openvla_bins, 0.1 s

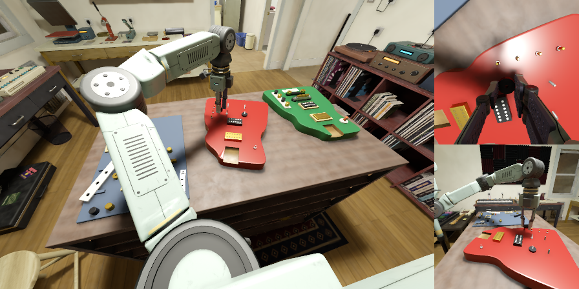R 12 -167 639, 0 67 74, 37 -69 63, 26. Base. Head -14 48. Camera 466, 0 -67 -74

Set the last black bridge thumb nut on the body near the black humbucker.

136 125 131 128 124 123 0 128 128 128 128 128
